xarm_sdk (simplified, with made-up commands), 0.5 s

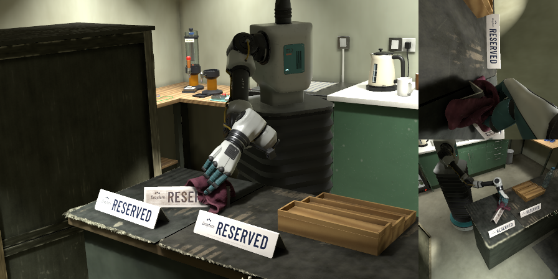R 539 -542 44, -28 -58 -76, 89 -45 1, 14, tips 13 27 124, 15 67 125, 6 46 63, -10 43 56, -22 42 51. Base. Camera 1981 -1077 600, -90 34 -26, 36 93 -5
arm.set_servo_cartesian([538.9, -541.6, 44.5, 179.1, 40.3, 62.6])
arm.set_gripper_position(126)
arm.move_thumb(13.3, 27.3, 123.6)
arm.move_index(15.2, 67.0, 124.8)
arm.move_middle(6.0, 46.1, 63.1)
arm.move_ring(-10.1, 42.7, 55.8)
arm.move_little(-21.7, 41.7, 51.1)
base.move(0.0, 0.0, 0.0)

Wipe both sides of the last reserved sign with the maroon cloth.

arm.set_servo_cartesian([559.1, -499.0, 37.4, 180.0, 40.4, 63.1])
arm.set_gripper_position(0)
arm.move_thumb(16.0, 37.3, 121.7)
arm.move_index(16.7, 58.0, 122.8)
arm.move_middle(6.1, 45.3, 63.0)
arm.move_ring(-10.3, 43.0, 55.4)
arm.move_little(-21.0, 40.8, 51.9)
